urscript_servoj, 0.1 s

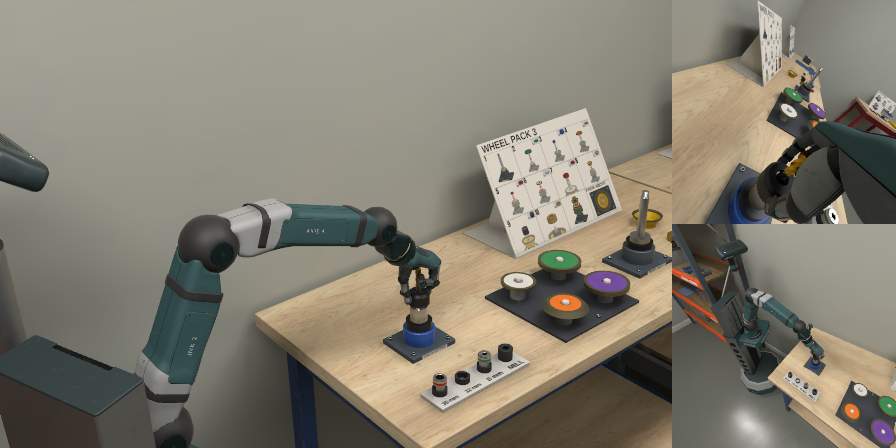R joints 21 17 92 33 13, 631 -200 125, 8 11 -99, 85 -52 1, 24, tips 9 19 124, 19 72 126, 6 44 70. Torso joints 475. Base. Camera -699 -903 1025, 74 50 -44, 54 -84 -5
servoj([0.3738, 0.3020, 1.6056, 0.5704, 0.2247])
rq_move(191)
set_thumb([0.009, 0.019, 0.124])
set_index([0.019, 0.072, 0.126])
set_middle([0.006, 0.044, 0.070])
set_torso([0.475])
set_base([0.000, 0.000, 0.0000])

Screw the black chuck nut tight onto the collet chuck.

servoj([0.3775, 0.3011, 1.6062, 0.5714, 0.2281])
rq_move(231)
set_thumb([0.018, 0.033, 0.122])
set_index([0.017, 0.058, 0.123])
set_middle([0.006, 0.044, 0.069])
set_base([0.000, 0.000, 0.0001])
